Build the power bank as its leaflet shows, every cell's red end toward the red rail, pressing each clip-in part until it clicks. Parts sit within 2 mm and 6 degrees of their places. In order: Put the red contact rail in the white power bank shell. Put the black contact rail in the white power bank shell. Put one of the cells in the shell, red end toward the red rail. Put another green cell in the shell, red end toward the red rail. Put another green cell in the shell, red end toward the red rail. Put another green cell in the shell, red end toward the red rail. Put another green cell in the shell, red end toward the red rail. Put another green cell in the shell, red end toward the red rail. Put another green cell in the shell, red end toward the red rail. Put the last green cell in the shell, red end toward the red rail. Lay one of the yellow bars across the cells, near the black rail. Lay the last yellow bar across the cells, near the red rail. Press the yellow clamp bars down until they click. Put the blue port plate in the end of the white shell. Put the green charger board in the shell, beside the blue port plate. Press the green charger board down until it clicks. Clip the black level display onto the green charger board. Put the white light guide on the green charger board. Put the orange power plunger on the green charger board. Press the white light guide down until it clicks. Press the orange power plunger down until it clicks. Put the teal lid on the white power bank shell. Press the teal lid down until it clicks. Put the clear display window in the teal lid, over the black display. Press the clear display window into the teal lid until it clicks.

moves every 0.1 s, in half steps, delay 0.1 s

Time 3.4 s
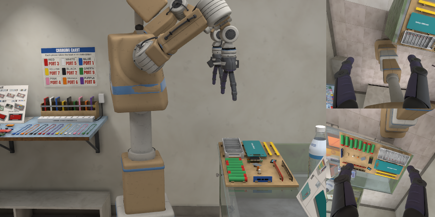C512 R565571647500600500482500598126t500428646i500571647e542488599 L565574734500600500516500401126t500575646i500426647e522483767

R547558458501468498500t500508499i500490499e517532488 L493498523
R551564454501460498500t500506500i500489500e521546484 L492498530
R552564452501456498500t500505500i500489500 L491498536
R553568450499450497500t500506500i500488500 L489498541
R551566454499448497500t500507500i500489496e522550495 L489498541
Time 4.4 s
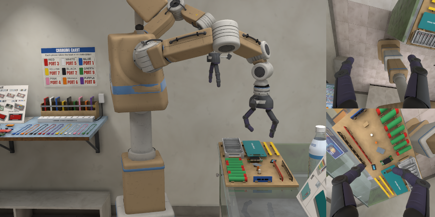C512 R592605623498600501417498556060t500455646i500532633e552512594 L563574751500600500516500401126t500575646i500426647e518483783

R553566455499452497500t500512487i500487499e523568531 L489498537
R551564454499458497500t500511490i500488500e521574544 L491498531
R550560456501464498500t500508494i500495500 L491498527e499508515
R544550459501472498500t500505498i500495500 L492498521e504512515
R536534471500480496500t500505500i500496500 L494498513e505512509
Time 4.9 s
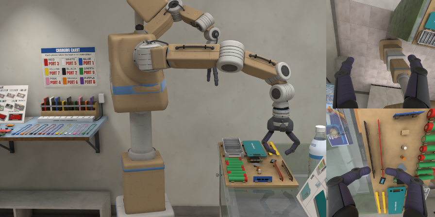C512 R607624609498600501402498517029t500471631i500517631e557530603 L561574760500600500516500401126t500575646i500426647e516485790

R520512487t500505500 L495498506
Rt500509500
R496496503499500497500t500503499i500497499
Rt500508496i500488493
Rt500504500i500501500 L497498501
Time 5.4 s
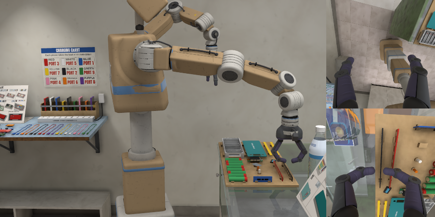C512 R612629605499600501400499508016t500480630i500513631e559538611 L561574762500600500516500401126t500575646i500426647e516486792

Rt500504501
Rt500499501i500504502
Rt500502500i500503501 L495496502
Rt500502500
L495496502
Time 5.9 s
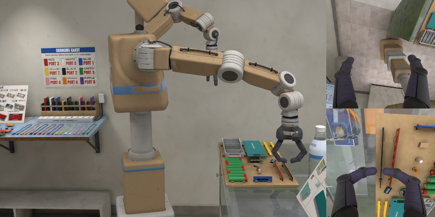C512 R613629605500600501400500508011t500484629i500512630e559538611 L561574762500600500516500401126t500575646i500426647e516486792

hold
hold
R490506502
R489518504
R489524504
R491520505
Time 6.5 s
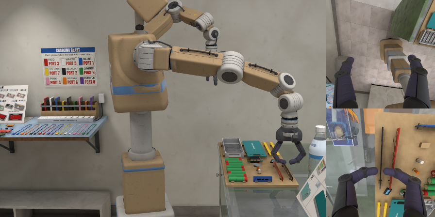C512 R612631605499600501400499508010t500486630i500513630e559540612 L561574762500600500516500401126t500575646i500426647e516486792

R492510503
R493500501
hold
hold
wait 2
Rt500505500i500496500
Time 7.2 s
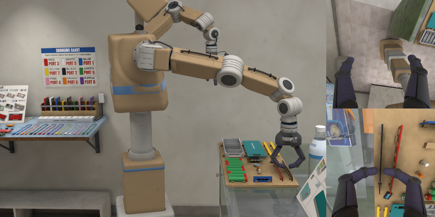C512 R612634605500600501400499508010t500486630i500513630e558542613 L561574762500600500516500401126t500575646i500426647e516486792

hold
Ri500495500
Rt500503500i500495500
Rt500503500i500495500
Rt500503500i500496500
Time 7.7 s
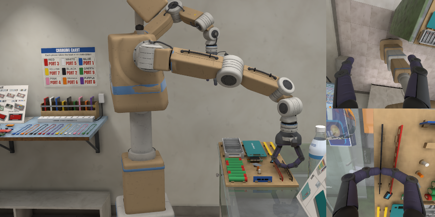C512 R612634605500600501400499508000t500492630i500507630e559542613 L561574762500600500516500401126t500575646i500426647e516486792

Rt500500499i500498499
Rt500502498i500495497
Rt500505496i500491494
Rt500507496i500489493
R493492501i500490494
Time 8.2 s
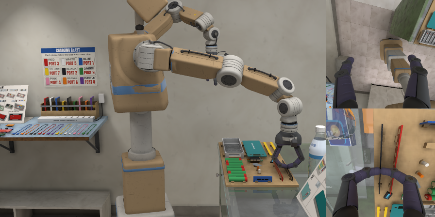C512 R612634605500600501400500508000t500492630i500506631e559542613 L561574762500600500516500401126t500575646i500426647e516486792

R493486501
R488474506
R482456514
R470450530499500502500
R457454552
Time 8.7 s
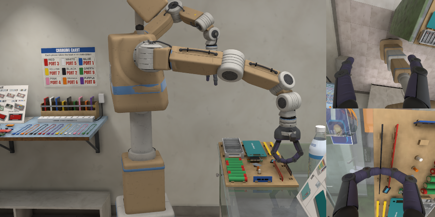C512 R611628607500600501400500508000t500493630i500506631e559537609 L561574762500600500516500401126t500575646i500426647e516486792

R446470570
R438486581499500502500i500490494
R435494588497500501500
R437498589
R436498591499500502500
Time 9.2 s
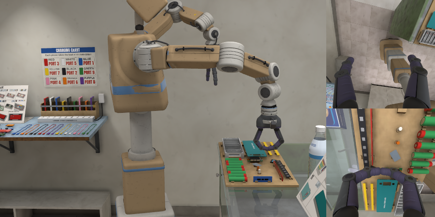C512 R597623627500600499400500508000t500494629i500505630e557529601 L561574762500600500516500401126t500575646i500426647e516486792

R437498589498500504500
R437496589496498503500
R437498589e511494559
R438498588497500501500e512494566
R438496588e508496571
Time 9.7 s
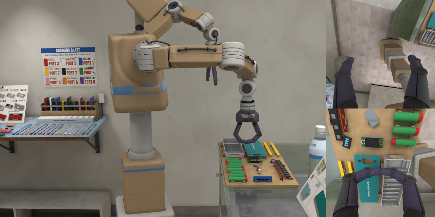C512 R582624651499600496400500507000t500494629i500505630e559529610 L561574762500600500516500401126t500575646i500426647e516486792

R438498588e505492578 Le505502498
R439502584497500501500e503496581
R445504576
R455510560
R470512539
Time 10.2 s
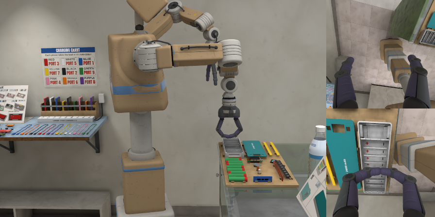C512 R567624674499600494400500508000t500494629i500505630e560528630 L560574763500600500516500401126t500575646i500426647e516486792

R485506517
hold
hold
hold
hold
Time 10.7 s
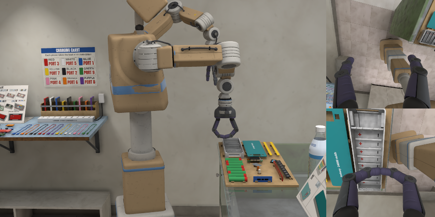C512 R565626677499600494400499508000t500494629i500505630e560530635 L561574762500600500516500401126t500575646i500426647e516486792

hold
R497494496
hold
hold
hold
R509498478t500504497i500492495
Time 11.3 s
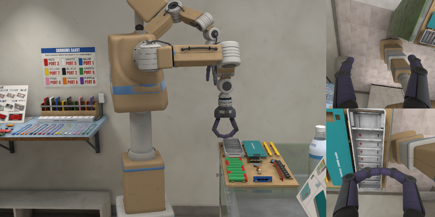C512 R565626677499600495400499508000t500494629i500505630e560530635 L560574762500600500516500401126t500575646i500426647e516486792

R523498453t500500499i500498498
R535498428t500495500i500505500
R544498415503500499500t500493501i500508501
R548498406
R550496402503500499500
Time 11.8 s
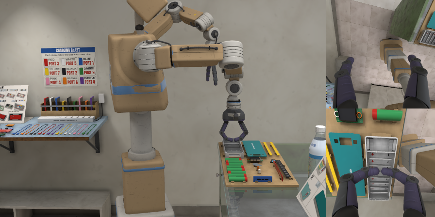C512 R573626661499600496400499508006t500488630i500510630e561529622 L561574762500600500516500401126t500575646i500426647e516486792

R550496406e493486437
R551498405
R550498406503500499500
R550498406
R550496406
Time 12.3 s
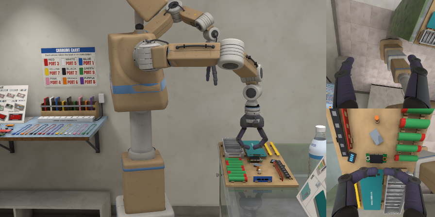C512 R587626636499600498400499508010t500486630i500513631e558527604 L561574762500600500516500401126t500575646i500426647e516485792

R550498406501502498500
R550498406502502496500
R545502411501500498500
R538510427501500498500
R528514447
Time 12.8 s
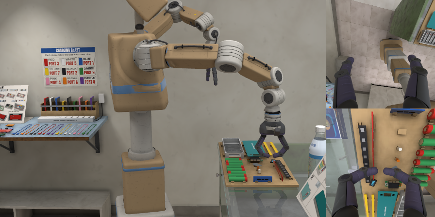C512 R600627611499600500400499508010t500486630i500513631e555528596 L560574762500600500516500401126t500575646i500426647e516485792

R513508473
hold
hold
R495496502
hold
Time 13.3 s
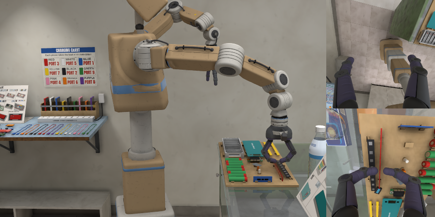C512 R603629605500600500400500508010t500486630i500513631e555531597 L561574762500600500516500401126t500575646i500426647e516485792

hold
R494496504
hold
R496496505
hold
hold
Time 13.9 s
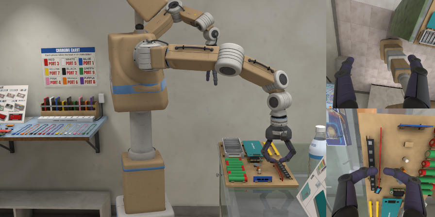C512 R603629606500600500400500508010t500486630i500513631e555530597 L561574762500600500516500401126t500575646i500426647e516485792

hold
R496508500
R496520500
R497524501
R496520503
